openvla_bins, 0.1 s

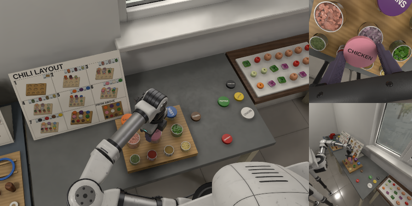R -4 113 1169, -2 54 84, 55 -70 46, 58. Base. Camera 1165, 3 -54 -84

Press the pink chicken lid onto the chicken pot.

110 127 128 128 128 128 110 128 128 128
